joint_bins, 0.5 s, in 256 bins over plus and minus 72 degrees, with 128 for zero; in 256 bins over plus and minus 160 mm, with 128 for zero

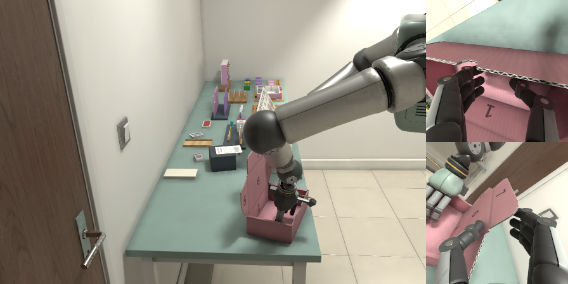R joints 51 55 -90 91 0 41 87, 523 -95 227, 18 97 -15, 59 2 81, 46, tips 0 -33 145, 23 31 147, 0 31 147, -23 31 146. L joints 71 25 -121 101 -31 -26 61, 421 18 31, 16 -32 -94, 7 95 -31, 45, tips 0 32 145, 23 -31 147, 0 -31 147, -23 -31 147. Torso joints 886. Base. Camera 122 1138 814, 40 -82 -40, -91 -42 -5

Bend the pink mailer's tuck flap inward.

133 130 118 130 136 128 94 93 128 128 128 128 128 128 128 128 128 128 128 128 128 128 128 128 128 128 128 115 128 130 128 128 128 128 128 128 128 128 128 128 128 128 128 128
